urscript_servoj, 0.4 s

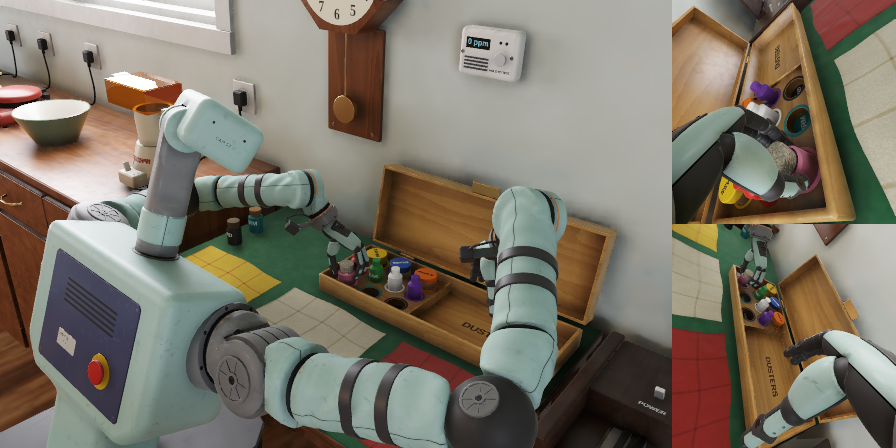R joints 4 102 43 108 146 -88 9, 480 -350 202, 0 0 -100, 70 72 0, 81, tips 13 -10 103, 18 89 104, 3 90 105. L joints 89 50 -54 103 99 -77 29, 574 20 45, 1 0 -100, -46 89 0, 29, tips 12 -18 105, 18 -59 105, 3 -59 105. Torso joints 81. Base. Camera -282 -744 733, 66 61 -45, 68 -73 0
servoj([0.0779, 1.7795, 0.7471, 1.8844, 2.5409, -1.5370, 0.1542]) # right
rq_move(0) # right
set_thumb([0.013, -0.010, 0.103]) # right
set_index([0.018, 0.089, 0.104]) # right
set_middle([0.003, 0.090, 0.105]) # right
servoj([1.5532, 0.8648, -0.9342, 1.7986, 1.7236, -1.3405, 0.5066]) # left
rq_move(164) # left
set_thumb([0.012, -0.018, 0.105]) # left
set_index([0.018, -0.059, 0.105]) # left
set_middle([0.003, -0.059, 0.105]) # left
set_torso([0.081])
set_base([0.000, 0.000, 0.0000])

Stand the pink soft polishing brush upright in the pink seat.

rq_move(122) # left
set_thumb([0.012, -0.009, 0.105]) # left
set_index([0.018, -0.067, 0.105]) # left
set_middle([0.003, -0.067, 0.106]) # left
